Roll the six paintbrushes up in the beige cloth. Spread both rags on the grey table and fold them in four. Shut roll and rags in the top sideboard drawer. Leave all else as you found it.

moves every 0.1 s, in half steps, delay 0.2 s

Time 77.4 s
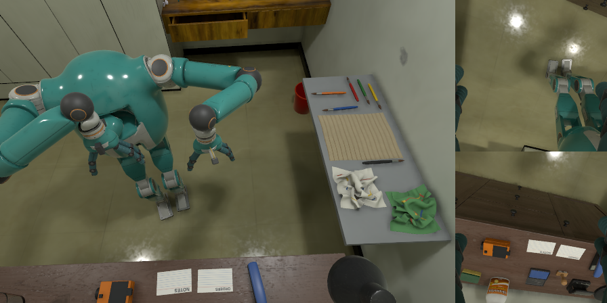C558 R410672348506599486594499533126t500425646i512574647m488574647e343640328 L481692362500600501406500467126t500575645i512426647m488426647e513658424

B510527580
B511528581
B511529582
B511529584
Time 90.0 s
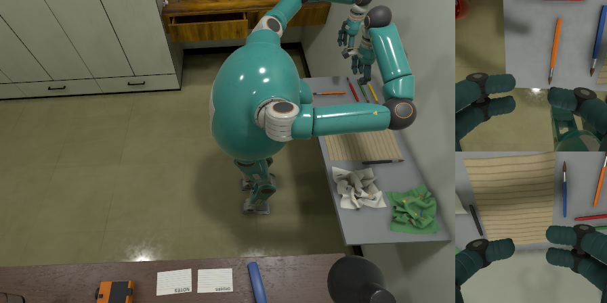C558 R618675438514599501502499600027t500477629i512521630m488521630e616648370 L627696508499600500502500400028t500523629i512478631m488478631e579658562

R508514484502524502500e490476474 L500512488i500499501m500499501
R510514484502524502500e490474476 L502510488i500499500m500499500
R510514484502524504500e490476476 L502512488
R510514484502524504500e490478478 L502512488500498500500
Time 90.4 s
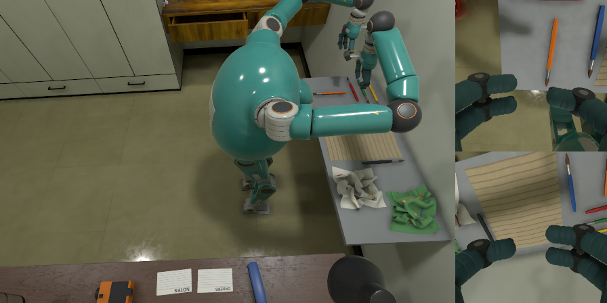C558 R620677435513599500518498598026t500478629i512521631m488521631e614643364 L627699506499600500502500400026t500522629i512480631m488480631e580657561

R510514484502526502500e492486482 L502512490
R510514484502526502500 L500514488
R510516484502526504500 L500512488
R510516482502526504500 L502512486
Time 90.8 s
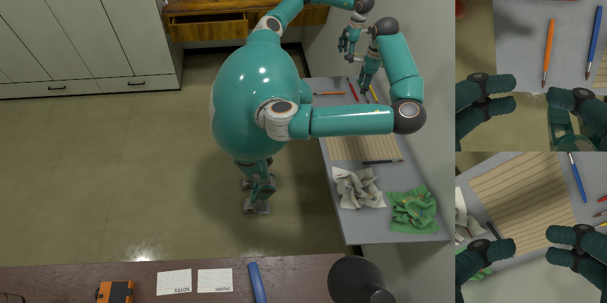C558 R622681431511599499537497593026t500478629i512521631m488521631e612638359 L627701503499600501503501400026t500522629i512479630m488479630e582658560

R510516482502528502500 L502512486
R510516482500528502500 L502512486
R510516482500528504500 L502514488
R512516480502528504500 L502514488498498500500
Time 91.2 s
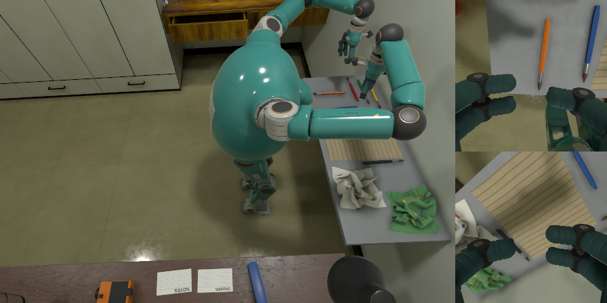C558 R624684428508600499555497584026t500478629i512521631m488521631e612640355 L628704500499600500503500400026t500522629i512479630m488479630e584660559

R512516480502528502500 L502514486
R510516482502530502500 L502514484
R510518482502530504500 L502514486
R512518480502530504500 L502514486
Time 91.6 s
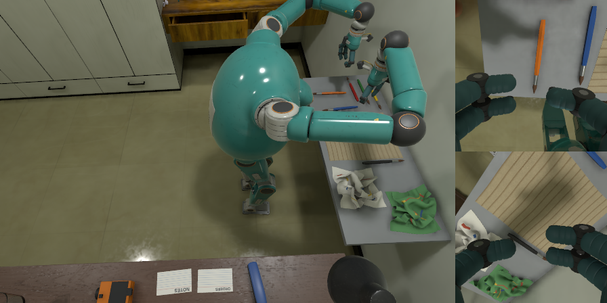C558 R627688424505600498572498570026t500478629i512521631m488521631e611642352 L628707498499600500504500400026t500522629i512479630m488479630e585662558

R512518480502530502500 L502514486
R512518480502530502500 L502514484
R512518480502530502500 L502514486500498500500
R514518478502532502500 L502514486
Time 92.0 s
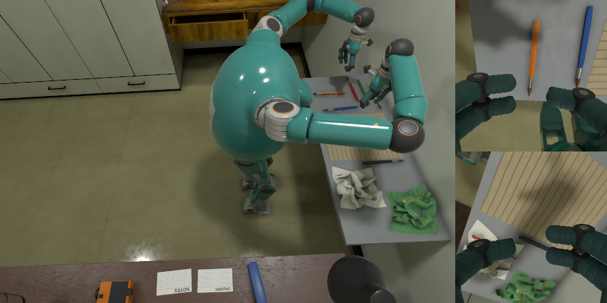C558 R629692419502600499586499551026t500478629i512521631m488521631e610645348 L629710494499600500504500400026t500522629i512479630m488479630e587664556

R516518476500532502500 L502516484
R516520476500532500500 L502516484
R516520476500532500500 L502514486
R516520474500532500500 L500514486
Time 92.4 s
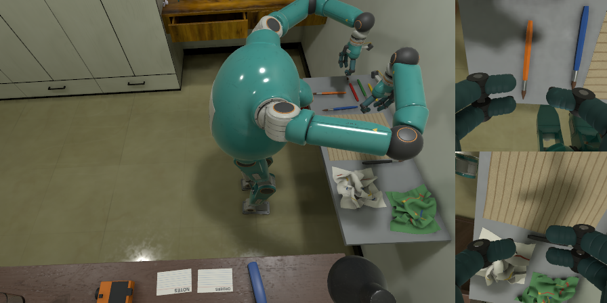C558 R632696415500600500596500530026t500478629i512521631m488521631e609647344 L629713491499600500505500400026t500522629i512479630m488479630e590666554

R518520474500532500500 L502516484
R518520476500532500500e492502484 L502516484500498498500
R518520476500530500500 L502514484
R518520476500530500500 L502514486
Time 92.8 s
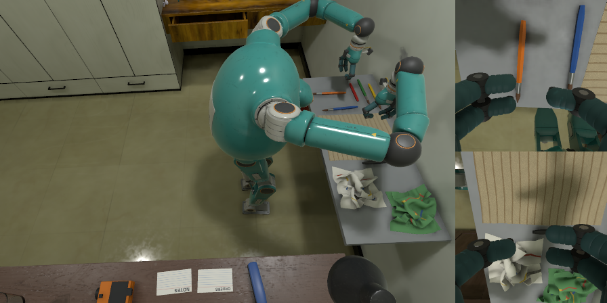C558 R636700409500600500600500505026t500478629i512521631m488521631e608649340 L629717488499600500505500400026t500522629i512479630m488479630e592668551

R518522474500532500500 L502514486
R518520474500532498500 L502514484
R518520476500532498500 L502514484
R518520476500532500500 L502516486
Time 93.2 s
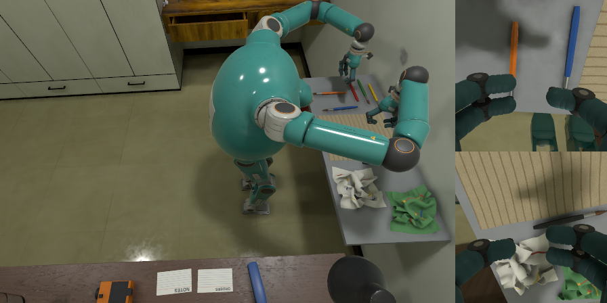C558 R640705404500600500598500481026t500478629i512521631m488521631e606650337 L630720484500600500505500400026t500522629i512479630m488479630e593671549

R516520474500532500500 L502516486500498500500
R516520476500530500500 L502514486
R518520476500530500500 L502514484
R518520476500530500500 L502514484
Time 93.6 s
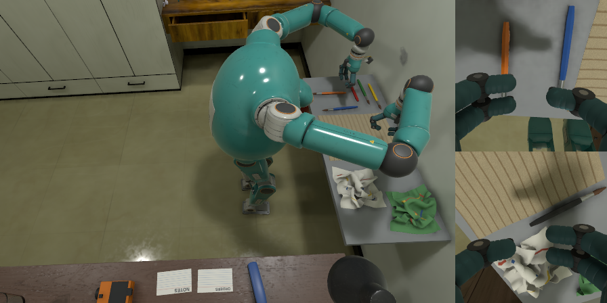C558 R644709398500600500591500458026t500478629i512521631m488521631e605652334 L630723481500600500506500400026t500522629i512479630m488479630e595673547

R516520476500530500500 L502514486
R516520478500530500500 L502514486
R516520480498530500500 L502514486
R514522484498528500500 L502512486
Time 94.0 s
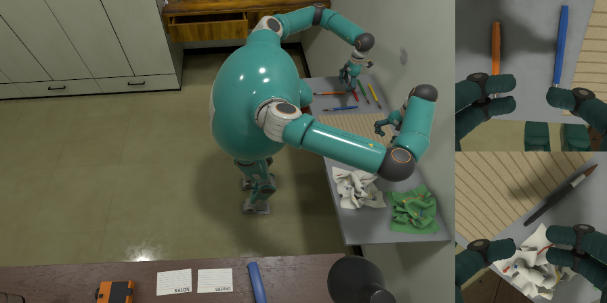C558 R648713393500600501579500438026t500478629i512521631m488521631e604654332 L631726478500600500506500400026t500522629i512479630m488479630e597675544

R512524488500528500500 L502512486500498500500
R510526492500528500500 L502514486
R508528496500528498500 L500514488
R508528500500528498500 L500512488
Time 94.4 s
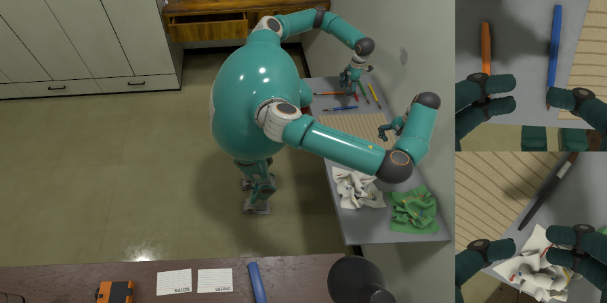C558 R651718389500600500563500422026t500478629i512521631m488521631e604657332 L631729475500600500507500400026t500522629i512479630m488479630e598677542

R506528500500526500500 L502512488
R506530500500526500500 L502512488
R506530500500526500500 L502512486
R506528500500524500500 L502512486498498500500
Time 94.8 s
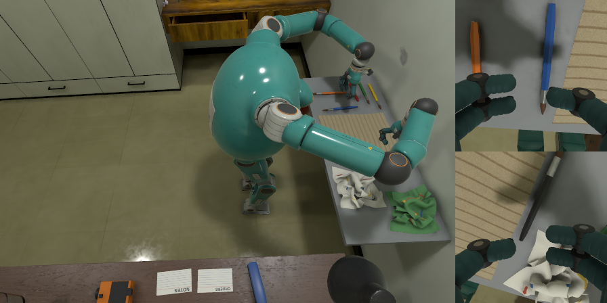C558 R653724389500600500545500411026t500478629i512521631m488521631e604660332 L632732472500600500507500400026t500522629i512479630m488479630e600679540

R506526500500524500500 L502512488
R506526502500524500500 L500512490
R506524500500524500500 L500510490
R506524500500522500500 L502510488
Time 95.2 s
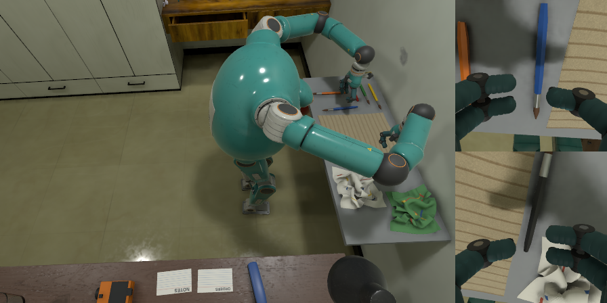C558 R654731389500600500528500404026t500478629i512521631m488521631e605663333 L632735469500600500508500400026t500522629i512479630m488479630e600680537

R506524500500522500500 L502510488
R506524500500522500500 L502510490
R504516500500514498500 L500506494
hold
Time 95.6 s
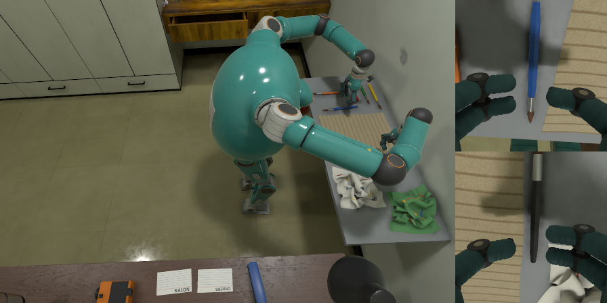C558 R656736389500600500510500401026t500478629i512521631m488521631e605666335 L632737467500600500508500400026t500522629i512479630m488479630e601682535

hold
L500510500
L500522502
L500528502
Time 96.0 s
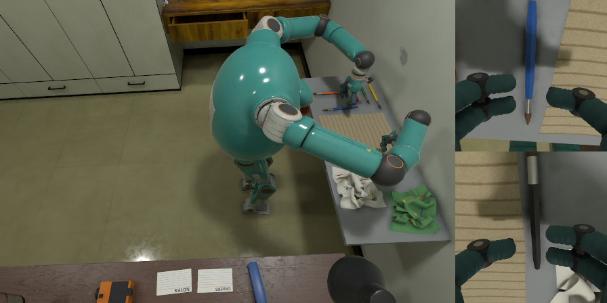C558 R656738389501600500504500400026t500478629i512521631m488521631e606667335 L632738466500600500508500400026t500522629i512479630m488479630e602682535

L500528500
L500528500
L500528502500498500500
L500528502
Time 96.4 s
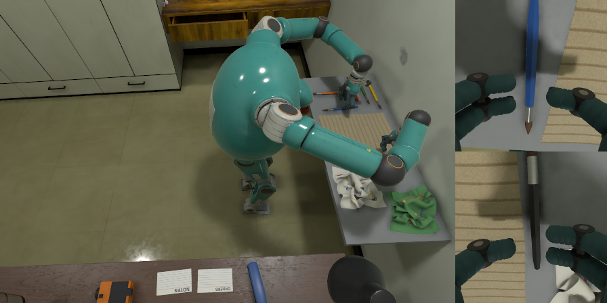C558 R656738389501600500504500400026t500478629i512521631m488521631e605667335 L632743466500600500508500400026t500522629i512479630m488479630e601685535

L500524500
L500514500
hold
hold
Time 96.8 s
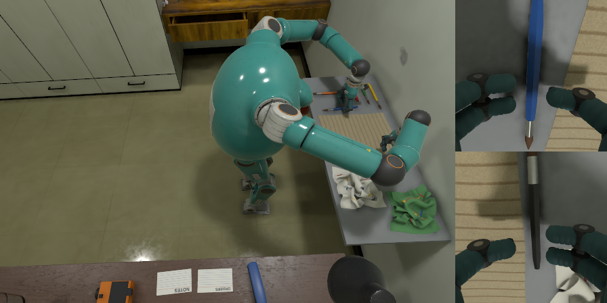C558 R656738389501600500504500400026t500478629i512521631m488521631e605667335 L632749466500600500509500400026t500522629i512479630m488479630e600688534

L500500500
L500502500
L500504500
L500504500
L500504500
L500504500
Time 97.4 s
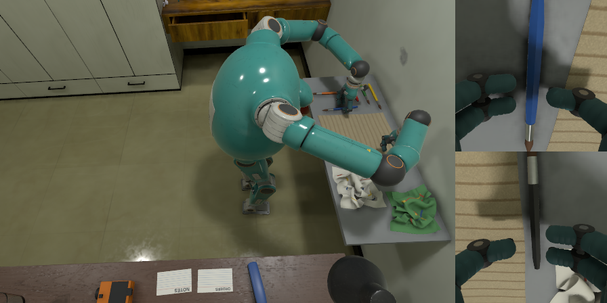C558 R656738389501600500504500400026t500478629i512521631m488521631e605667335 L632750466500600500509500400026t500522629i512479630m488479630e600688534

L500504500
L500504500
L500506500
hold
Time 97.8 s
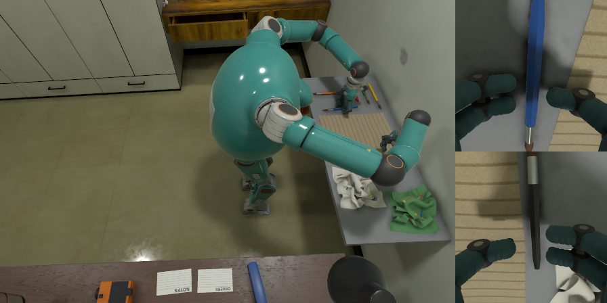C558 R656738389501600500504500400026t500478629i512521631m488521631e605667335 L632751466500600500509500400026t500522629i512479630m488479630e600689534

L500504500
L502504500
L500506500
L500504500
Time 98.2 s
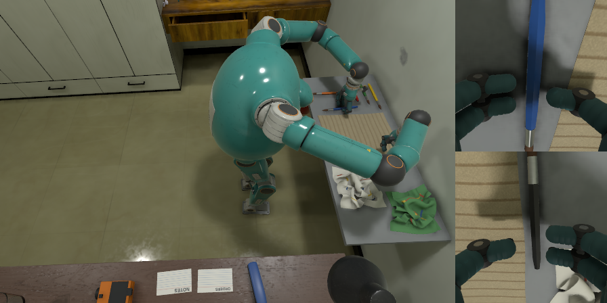C558 R656738389501600500504500400026t500478629i512521631m488521631e605667335 L632752466500600500509500400026t500522629i512479630m488479630e600689534

L500504500
L500504500
L500506500
hold
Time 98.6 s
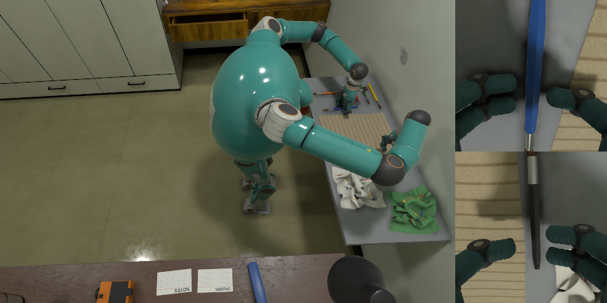C558 R656738389501600500504500400026t500478629i512521631m488521631e605667335 L632753466500600500509500400026t500522629i512479630m488479630e599690534

L500500500
hold
Lm500500501
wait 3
Lt500499500m500501500
Lt500495500i500504500m500505500
hold
Li500505500m500505500
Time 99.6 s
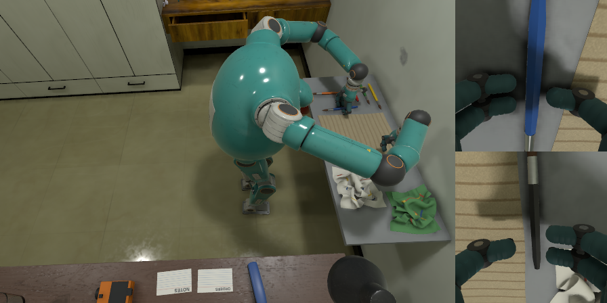C558 R656738389501600500504500400026t500478629i512521631m488521631e605667335 L632754466500600500509500400025t500522629i512479630m488479631e599690534

Lt500497500i500505500m500505500
Li500504500m500505500
Lt500497500i500505500m500505500
Lt500497500i500505500m500505500
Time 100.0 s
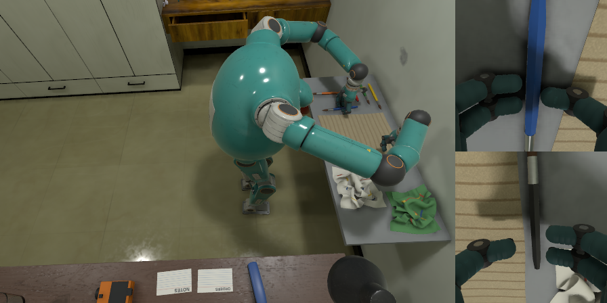C558 R656738389501600500504500400026t500478629i512521631m488521631e606667335 L632754466500600500509500400014t500517629i512485630m488486630e599690534

Lt500501500m500499500
L500502500t500499499i500500499m500501500
Lt500497498i500501499m500502499
Li500500499
